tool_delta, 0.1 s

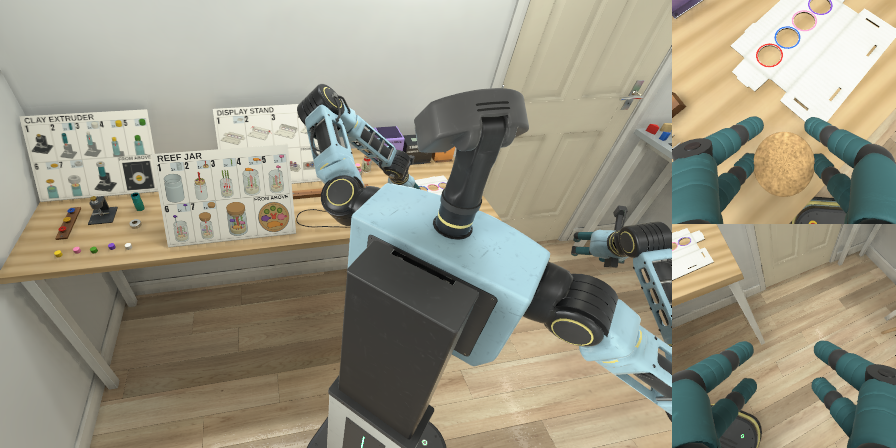R 676 699 690, 17 76 62, 96 0 -27, 50, tips 18 -33 131, 19 33 131, -19 33 131, -19 -33 131. L 262 828 1066, 28 85 45, 84 0 -54, 33, tips 19 25 131, 19 -25 132, -19 -31 132, -19 32 132. Base. Camera 1771, 2 68 74, 100 -3 0

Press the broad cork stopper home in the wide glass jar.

R500500500500500500501t500501500i500500500m500501500r500500500 L495500507t500501501i500499499m500543481r500457481 B500500500
